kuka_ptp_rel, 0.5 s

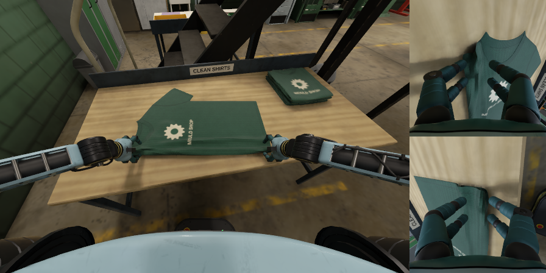R joints 95 81 -125 132 37 -53 -108, 436 -287 48, 53 1 -85, -85 -1 -53, 37, tips 18 -27 131, 19 27 131, -19 26 131, -19 -27 131. L joints 95 85 -125 133 -142 52 68, 430 308 48, 53 1 -85, 85 1 53, 37, tips 19 27 131, 19 -26 131, -19 -26 131, -19 27 131. Torso joints 681. Base. Head 0 54. Camera 125 0 571, 58 0 -81, 0 -100 0

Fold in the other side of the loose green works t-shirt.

R: PTP_REL {A1 6.58, A2 -4.67, A3 5.86, A4 -6.50, A5 27.20, A6 -9.94, A7 -14.16}
L: PTP_REL {A1 6.11, A2 -4.96, A3 6.60, A4 -5.96, A5 25.85, A6 11.64, A7 -13.09}
L: GRIP(36.5)
